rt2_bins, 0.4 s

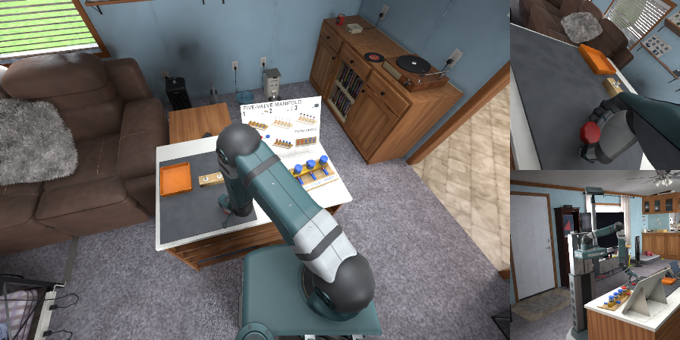R 396 303 837, 0 0 -100, 77 64 0, 43, tips 15 18 124, 24 76 126, 6 77 125. Base. Head 0 56. Camera 11 173 1744, 56 0 -83, 0 -100 0

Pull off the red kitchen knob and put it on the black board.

0 129 128 128 128 128 128 140 128 129 128 127 127 128 129 127 128 128 128 128 128 128
